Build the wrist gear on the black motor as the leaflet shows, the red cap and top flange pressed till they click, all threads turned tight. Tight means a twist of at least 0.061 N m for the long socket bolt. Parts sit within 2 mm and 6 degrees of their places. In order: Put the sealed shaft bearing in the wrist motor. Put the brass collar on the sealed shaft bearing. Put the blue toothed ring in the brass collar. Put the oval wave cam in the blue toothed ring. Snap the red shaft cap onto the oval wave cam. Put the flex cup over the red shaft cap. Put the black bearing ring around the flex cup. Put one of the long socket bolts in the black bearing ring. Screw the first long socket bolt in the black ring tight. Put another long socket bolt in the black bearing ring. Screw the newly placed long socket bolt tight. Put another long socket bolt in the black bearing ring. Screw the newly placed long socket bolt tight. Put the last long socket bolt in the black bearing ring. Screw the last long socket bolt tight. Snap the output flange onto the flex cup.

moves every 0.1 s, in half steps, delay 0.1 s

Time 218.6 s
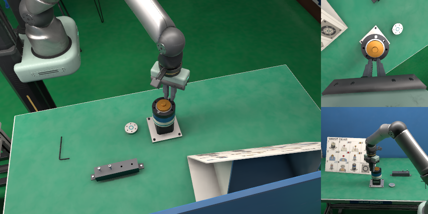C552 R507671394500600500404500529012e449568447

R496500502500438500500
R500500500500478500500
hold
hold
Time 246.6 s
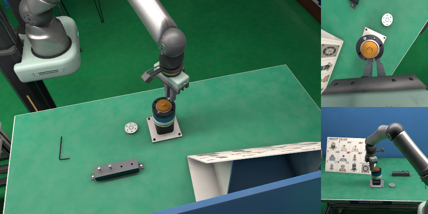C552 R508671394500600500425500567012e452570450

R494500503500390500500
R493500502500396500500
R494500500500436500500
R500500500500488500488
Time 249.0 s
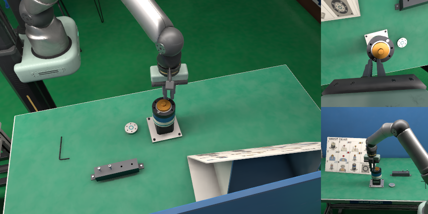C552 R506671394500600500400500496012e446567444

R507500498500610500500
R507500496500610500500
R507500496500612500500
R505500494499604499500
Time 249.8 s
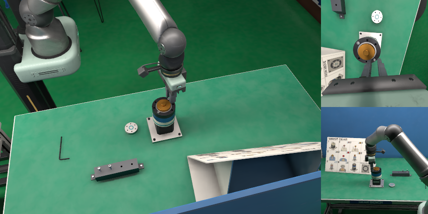C552 R508671393500600500457500590017e453572453

R493500504500392500500
R493500504500388500500
R493500502500388500500
R493500502500396500500
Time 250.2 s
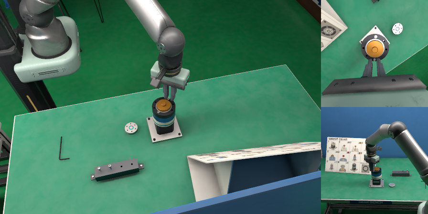C552 R507671394500600500404500529012e449569448

R497500500500438500500
R500500500500488500488
R503500500500544500500e506502503
R506500500500590500500
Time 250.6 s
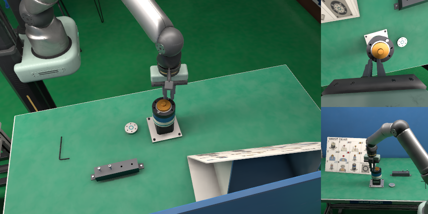C552 R506671394500600500400500498008e446567445

R507500498500610500500
R508500497500612500500
R507500496500612500500
R505500494500602500500
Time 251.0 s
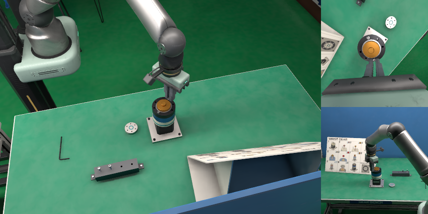C552 R508671394500600500431500573007e450569449

R503500497499562499500
R501500499499514499510
R500500503500456500505
R497500506500408500500
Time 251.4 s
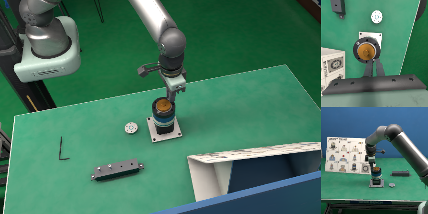C552 R508671393500600500457500590017e453571452

R493500504500390500500
R494500503500390500500
R493500502500390500500
R492500500500396500500
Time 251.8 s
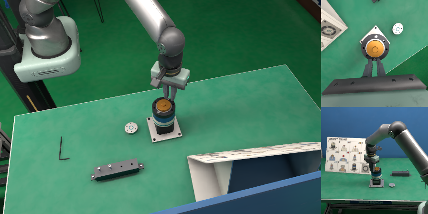C552 R507671394500600500405500530012e449568448

R496500502500436500500
R500500500501488501488
R503500500501546501500
R507500498500590500500
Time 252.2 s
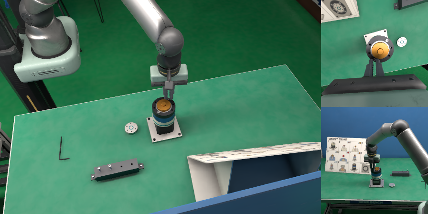C552 R506671394500600501400500499007e446567444

R508500497499608499500
R507500496499612499500
R505500494500610500500
R505500494500602500500
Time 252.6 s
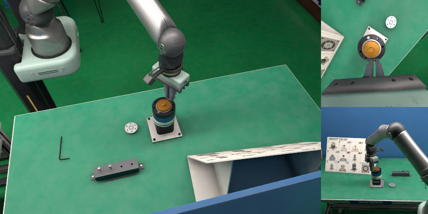C552 R508671394500600500431500572007e451570450

R503500497499564501500
R501500499497514500510
R499500501499458499505
R496500504500414500500
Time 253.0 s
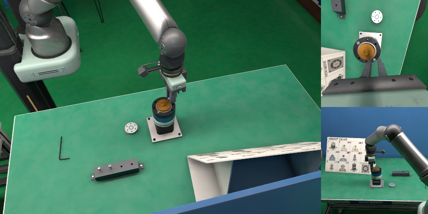C552 R508671393500600500457501590017e454572453

R494500503500398500500
R494500503500394500500
R493500502501394501500
R493500502501402501500
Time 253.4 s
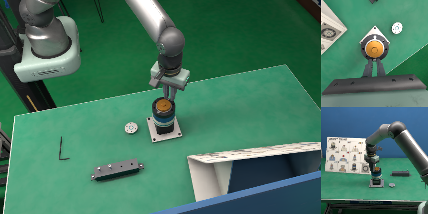C552 R507671394500600500406500534012e449569448

R497500500500440500500e484494479
R500500500500488500488
R503500500500542500500
R506500500500582500500
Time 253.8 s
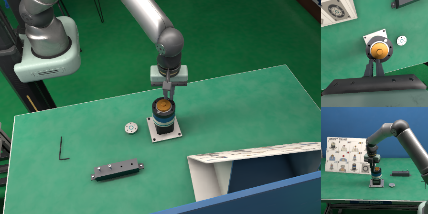C552 R506671394500600500400500505007e446567444

R506500500500596500500
R507500498500600500500
R506500497500600500500
R506500497499592499500
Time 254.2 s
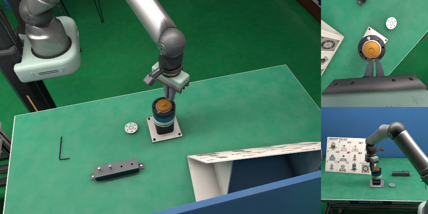C552 R507671393500600501429499570007e450570449

R503500497499556499500
R501500499500512500510
R499500501500462500505
R497498503500420500500
